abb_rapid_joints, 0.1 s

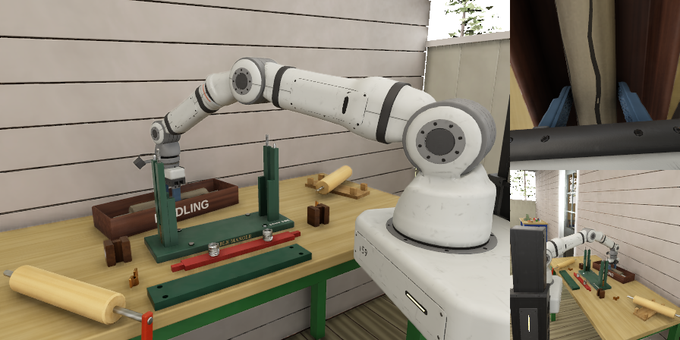R joints 49 71 46 0 62 -81, 545 -557 33, 1 0 -100, 53 -85 1, 57. Torso joints 511. Base. Camera 449 494 390, -15 -96 -24, -99 16 -2
MoveAbsJ [49.0,71.3,46.3,0.2,62.0,-81.3], vmax, fine, tool0;
g_MoveTo 57.2;
Set_torso [510.7];
Set_base [0.0,0.0,0.0];

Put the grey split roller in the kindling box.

g_MoveTo 68.1;
